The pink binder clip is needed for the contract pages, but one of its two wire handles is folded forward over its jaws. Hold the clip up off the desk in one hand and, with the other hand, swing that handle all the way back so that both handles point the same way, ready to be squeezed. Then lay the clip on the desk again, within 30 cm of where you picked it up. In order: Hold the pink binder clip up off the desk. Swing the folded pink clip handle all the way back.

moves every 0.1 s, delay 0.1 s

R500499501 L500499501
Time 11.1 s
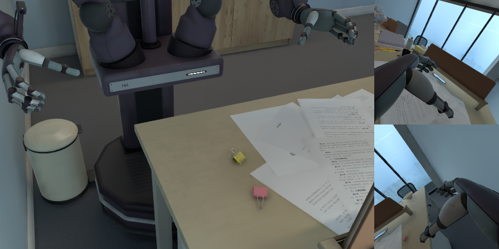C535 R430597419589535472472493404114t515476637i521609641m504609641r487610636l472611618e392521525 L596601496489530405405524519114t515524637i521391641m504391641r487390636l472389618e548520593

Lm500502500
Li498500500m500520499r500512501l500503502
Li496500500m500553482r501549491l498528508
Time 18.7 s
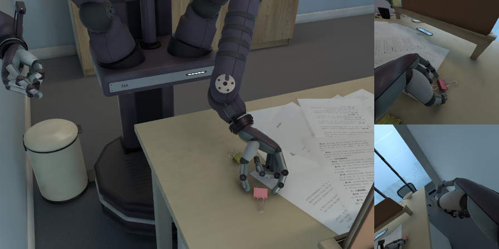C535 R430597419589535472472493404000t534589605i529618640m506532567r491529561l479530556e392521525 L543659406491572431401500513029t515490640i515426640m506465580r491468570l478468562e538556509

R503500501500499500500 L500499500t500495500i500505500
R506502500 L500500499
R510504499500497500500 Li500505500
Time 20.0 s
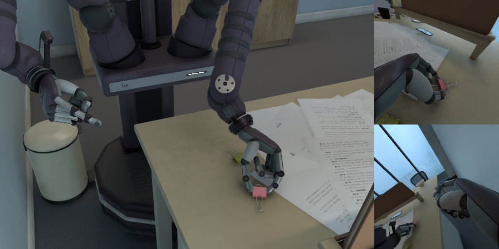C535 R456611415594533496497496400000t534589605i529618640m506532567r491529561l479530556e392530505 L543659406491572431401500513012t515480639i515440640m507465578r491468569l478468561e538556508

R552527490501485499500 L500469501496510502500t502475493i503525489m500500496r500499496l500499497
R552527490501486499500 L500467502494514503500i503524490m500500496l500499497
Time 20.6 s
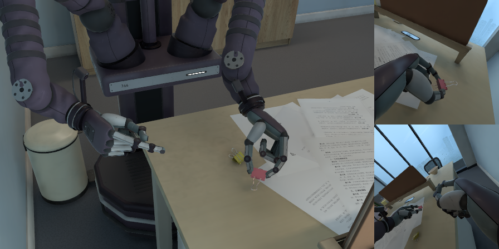C535 R482625410593530522524498403000t534589605i529618640m506532567r491529561l479530556e400545482 L541644406471564429407498536011t515479639i516441640m507465571r491466562l478467555e544547517

R553527490501486499500 L498479502492520504500m500499497r500499497l500499497
R553527490501486499500 L498481502492520504500t502486497i502513495m500499498r500499497
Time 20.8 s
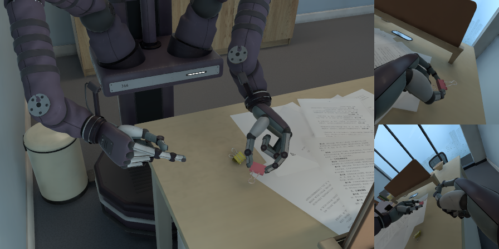C535 R491630409590529531533499406000t534589605i529618640m506532567r491529561l479530556e404552476 L540641406462560430412498547011t515479639i515441640m507465568r491465560l478466553e548546521

R552526491502486499500 L498482501492519504500t501483496i502516494m500498498r500499498l499499499
R546524492501488499500 L498485501494517503500t502480495i503518493r500499499
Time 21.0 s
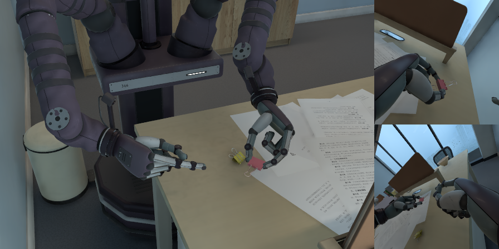C535 R500634408588528539541499409000t534589605i529618640m506532567r491529561l479530556e410558470 L539637406452556433418498557011t516479639i515441640m507464567r491465558l478465552e553546524

R537519494501490499500 L499488501495513502500t502478494i503521491
R523512496 L499492501496508501500t502475493i503524490
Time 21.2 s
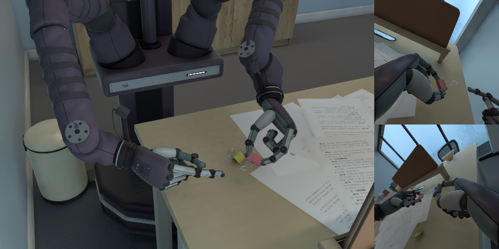C535 R508639406584527546548500412000t534589605i529618640m506532567r491529561l479530556e417566465 L538635406445553436424499565012t515479639i515441640m507463566r491464558l477465552e559547527

Lt502478495i502521492
L499498501499501501500t501486497i502514495r500499499l500499499
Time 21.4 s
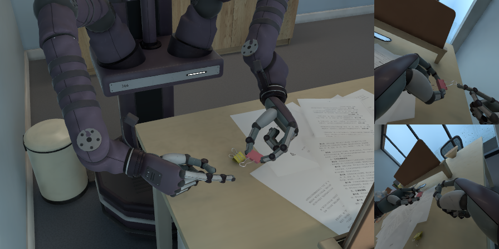C535 R511641406583527549551500414000t534589605i529618640m506532567r491529561l479530556e421571463 L538634406442552437427500568011t516478639i514441640m507463566r491464558l477465552e563548528

Lt501489498i503511496
Li502512496
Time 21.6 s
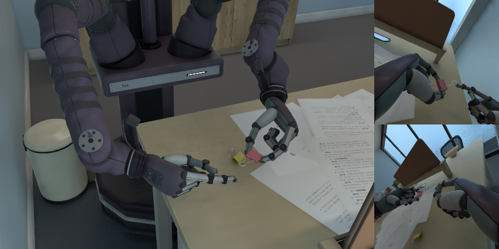C535 R512641406583527549551500414000t534589605i529618640m506532567r491529561l479530556e422571463 L538633406441551437427500568012t515479639i515441640m507463566r491463557l477464551e564549529

hold
Ll500500501
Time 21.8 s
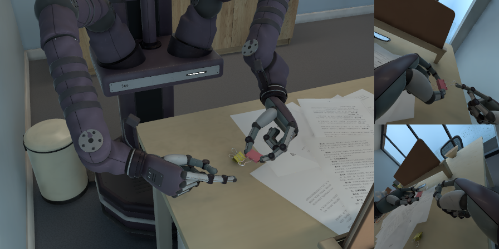C535 R512641406583527549551500414000t534589605i529618640m506532567r491529561l479530556e422571463 L538633406441551437427500568012t515479639i516441640m507463566r491463557l477464551e564549529

hold
R499498501
R499497501 L499499501
hold
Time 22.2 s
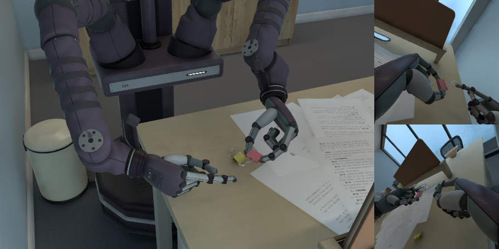C535 R512641406583527549551500414000t534589605i529618640m506532567r491529561l479530556e422571463 L538633406441551437427500568012t515479639i516441640m507463566r491463557l477464552e564549529

hold
R500499501
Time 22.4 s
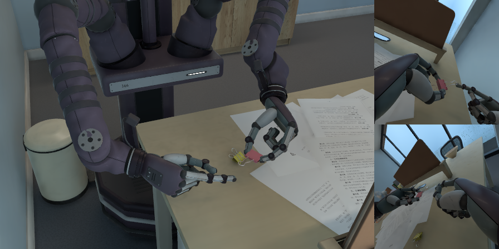C535 R512641406583527549551500414000t534589605i529618640m506532567r491529561l479530556e422571463 L538633406441551437427500568012t515479639i516441640m507463566r491463557l477464552e564549529

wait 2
R506499508501500498500
R511499516502501497500
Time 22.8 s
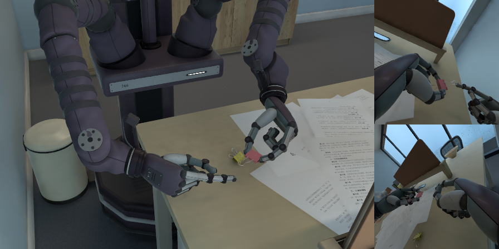C535 R512641406583527549551500414000t534589605i529618640m506532567r491529561l479530556e422571463 L538633406441551437427500568012t515479639i516441640m507463566r491463557l477464552e564549529

R516497521502501497500
R516494520
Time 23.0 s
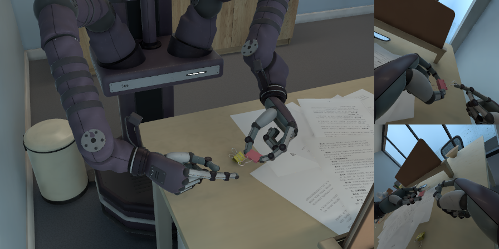C535 R514640409584524549550500414000t534589605i529618640m506532567r491529561l479530556e421571463 L538633406441551437427500568012t515479639i516441640m507463566r491463557l477464552e564549529

R512489514
R507485508
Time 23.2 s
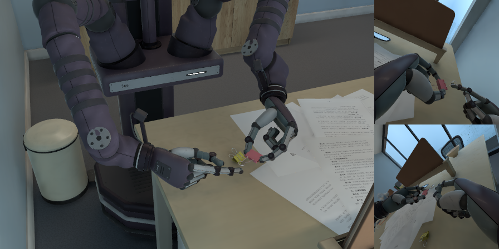C535 R517639412584523549550500413000t534589605i529618640m506532567r491529561l479530556e421570464 L538633406441551437427500568012t515479639i516441640m507463566r491463557l477464552e564549529

R503482504499500501500
R503481504499500502500
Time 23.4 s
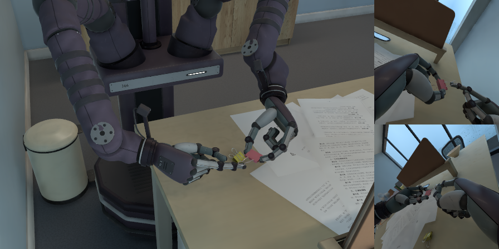C535 R518636413584523548550500413000t534589605i529618640m506532567r491529561l479530556e421566465 L538633406441551437427500568012t516479639i516441640m507463566r491463557l477464552e564549529

R505482506497500504500
R507483508496500506500
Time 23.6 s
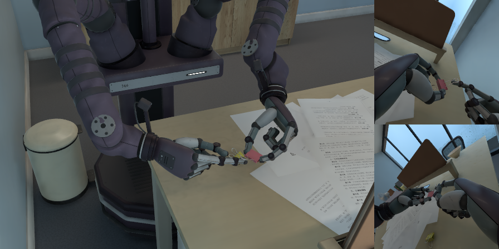C535 R518634413584525548550500413000t534589605i529618640m506532567r491529561l479530556e421565466 L538633406441551437427500568012t516479639i516441640m507463566r491463557l477464552e564549529

R509486510495500508500
R510488512495500508500
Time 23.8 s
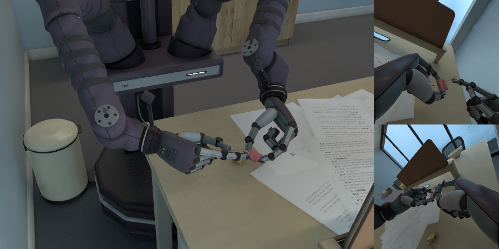C535 R519632414583529547550500413000t534589605i529618640m506532567r491529561l479530556e422561467 L538633406441551437427500568012t516479639i516441640m507463566r491463557l477464552e564549529

R511492513495500508500
R511495513495499508500
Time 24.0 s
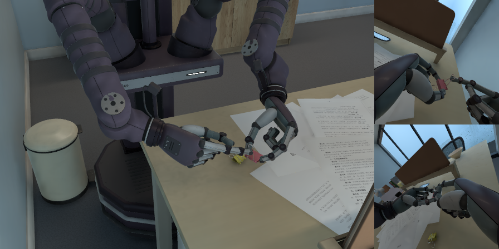C535 R521630416582534547550500413000t534589605i529618640m506532567r491529561l479530556e423557469 L538633406441551437427500568012t516479639i516441640m507463566r491463557l477464552e564549529

R511500512495500508500
R510503512496500508500
